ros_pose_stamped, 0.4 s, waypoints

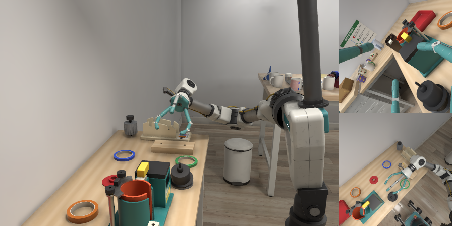R 509 -26 237, 4 97 -24, 16 -25 -96, 95, tips 0 -54 200, 47 27 200, -47 27 200. Base. Camera 285 955 596, 22 -93 -30, -98 -22 -2
pose: {position: {x: 0.5089, y: -0.0262, z: 0.2371}, orientation: {x: -0.787, y: -0.051, z: -0.066, w: 0.611}}
gripper: {position: 0.0950}
thumb: {thumb_x: 0.0000, thumb_y: -0.0539, thumb_z: 0.1997}
index: {index_x: 0.0467, index_y: 0.0268, index_z: 0.1998}
middle: {middle_x: -0.0468, middle_y: 0.0268, middle_z: 0.1998}
base: {forward: 0.0000, left: 0.0000, turn_left: 0.000}

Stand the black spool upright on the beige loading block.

pose: {position: {x: 0.4890, y: -0.0040, z: 0.2132}, orientation: {x: -0.905, y: 0.133, z: 0.028, w: 0.404}}
gripper: {position: 0.0954}
index: {index_x: 0.0468, index_y: 0.0276, index_z: 0.1998}
middle: {middle_x: -0.0468, middle_y: 0.0276, middle_z: 0.1998}
base: {forward: 0.0001, left: 0.0002, turn_left: 0.000}
